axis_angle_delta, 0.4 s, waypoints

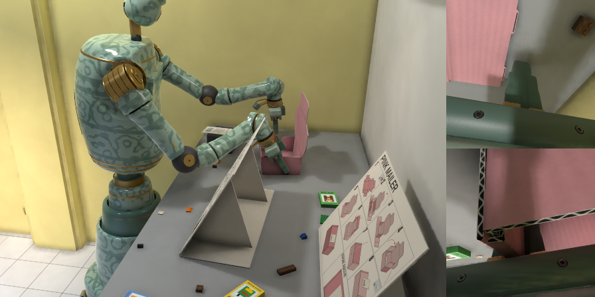R 615 -140 825, 53 -3 -85, 6 100 0, 9. L 629 239 832, 9 3 -100, 4 100 4, 0. Base. Camera 367 -1506 1495, 1 92 -39, 100 -2 -1

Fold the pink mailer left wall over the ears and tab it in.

right position: -0.1 -0.2 -0.8; rotation: -0.81 -0.54 0.21 0.4; gripper: 0.6
left position: 0.3 -0.2 -2.2; rotation: 0.70 -0.71 -0.04 0.5
base: 0.0 0.0 0.0
